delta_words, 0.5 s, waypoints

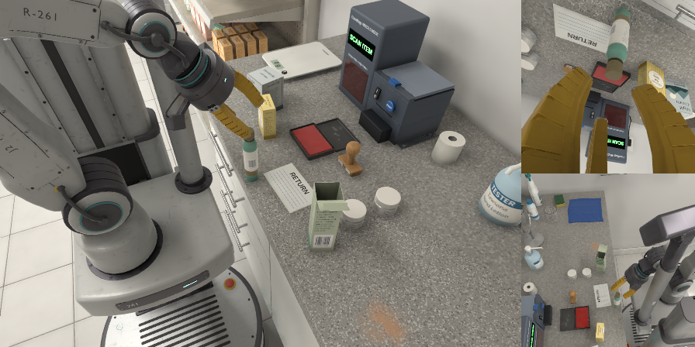R -45 401 522, 47 84 28, -81 28 52, 52. Camera 582, -3 73 68, 100 4 0

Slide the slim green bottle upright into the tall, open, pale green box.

R left 1 down 5 away 3 tipaway 0 close 1
